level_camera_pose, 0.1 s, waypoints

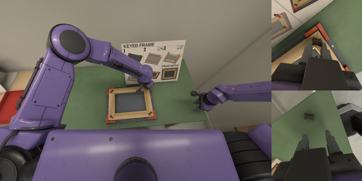R 400 644 193, -1 100 0, -25 0 -97, 47. L 73 634 335, 12 98 15, 77 0 -64, 25. Base. Head 0 64. Camera 707, 0 90 44, 100 0 0
R600661298499600500475500403047 L518658334512598515577500436025 B500500500 E500500

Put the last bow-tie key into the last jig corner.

R611665299500600500447500415047 L518658334512598515577500437015 B500500499 E501499
